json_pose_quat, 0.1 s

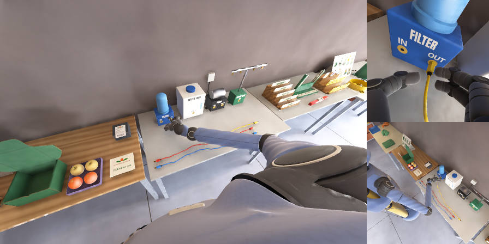R 819 -235 56, 80 -4 -60, 17 -94 29, 27, tips 0 -26 158, 15 22 159, -15 25 160. Base. Head -24 49. Camera 125 -38 889, 60 -26 -76, -41 -91 0
{"arm": {"position": [0.819, -0.235, 0.056], "rotation": [0.094, 0.884, 0.142, 0.435], "gripper": 0.027, "thumb": [0.000, -0.026, 0.158], "index": [0.015, 0.022, 0.159], "middle": [-0.015, 0.025, 0.160]}, "base": [0.000, 0.000, 0.000], "head": [-0.418, 0.856]}

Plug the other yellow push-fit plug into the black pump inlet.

{"arm": {"position": [0.810, -0.241, 0.071], "gripper": 0.032, "thumb": [0.000, -0.028, 0.159], "index": [0.015, 0.027, 0.160], "middle": [-0.015, 0.026, 0.160]}}
